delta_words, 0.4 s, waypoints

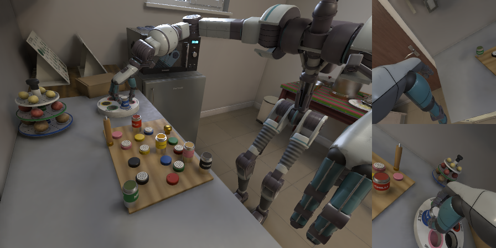R -270 412 849, 0 100 0, -83 0 -55, 32, tips 22 33 153, 29 85 155, 6 84 153. L 246 232 185, 0 100 0, 79 0 62, 119, tips 22 14 152, 30 -130 154, 6 -130 154. Base. Camera 1311, 5 53 85, 100 -10 0

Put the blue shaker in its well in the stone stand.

R down 6 close 13t500499500i500501500m500501500 B500499500
